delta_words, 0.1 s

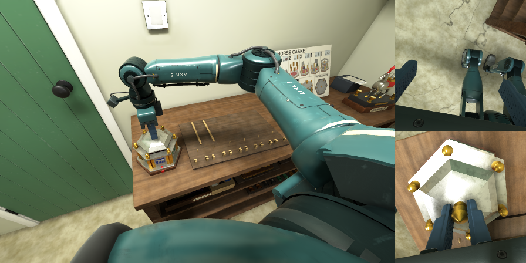R -152 348 359, 1 100 0, -32 0 95, 19. L -364 246 27, -1 100 0, 87 0 49, 110. Base. Head -29 43. Camera 479, 0 69 73, 100 0 0

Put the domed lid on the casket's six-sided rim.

R down 5 close 19 L right 0 B500500500
